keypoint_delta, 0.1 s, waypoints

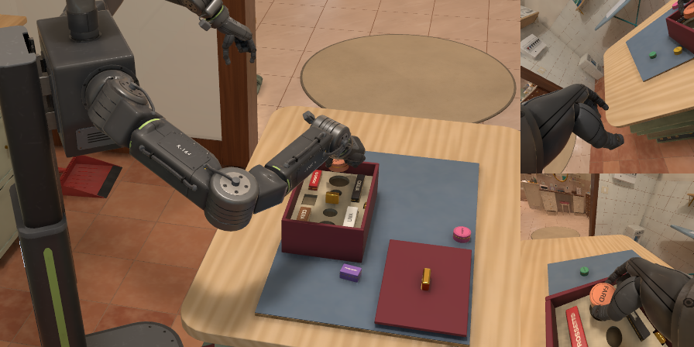R 165 1059 1688, -24 87 44, 87 -1 49, 26, tips 12 12 104, 13 63 106, 5 38 53, -9 35 47, -18 35 43. L -68 969 2039, 0 100 0, -99 0 -12, 32, tips 13 -8 104, 12 -70 106, 5 -37 62, -9 -34 55, -18 -33 50. Base. Camera 1180, -1 54 84, 100 2 0

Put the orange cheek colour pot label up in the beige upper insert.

R499526501514499506488499492t500512498i501487498m500500500r501499501l501499500 L499500499508501503499500501t500501500i500500500m500500500r500500499l500500500 B500500500
